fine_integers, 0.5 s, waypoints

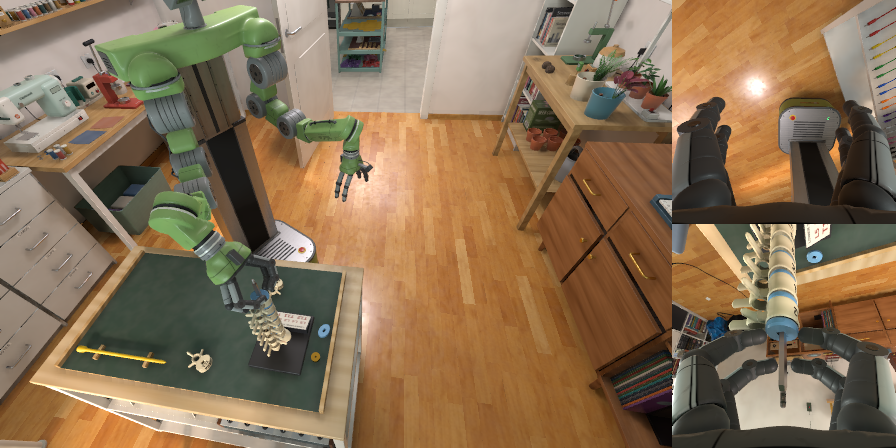R 690 -402 292, 62 15 -77, -24 97 -1, 30, tips 18 -24 131, 18 22 132, -18 15 129, -18 -15 130. L 469 195 94, 0 0 -100, 0 -100 0, 126, tips 18 74 147, 18 -74 147, -18 -74 147, -18 74 147. Base. Camera 1051 -551 877, -47 51 -72, 77 63 -6
68963,-40232,29200,-2998,24303,948,3029,1823,-2434,13130,1842,2196,13153,-1842,1490,12892,-1842,-1519,12955,46872,19520,9379,-31402,9,12,12610,1842,7400,14657,1842,-7407,14654,-1842,-7407,14654,-1842,7407,14654,0,0,0

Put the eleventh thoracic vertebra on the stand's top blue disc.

68963,-40232,29200,-2998,24300,945,4022,1824,-2860,13030,1842,2703,13041,-1842,2669,12994,-1842,-2698,12956,46872,19490,9378,-31405,5,21,12610,1842,7400,14657,1842,-7408,14654,-1842,-7407,14654,-1842,7407,14654,-1,3,-1
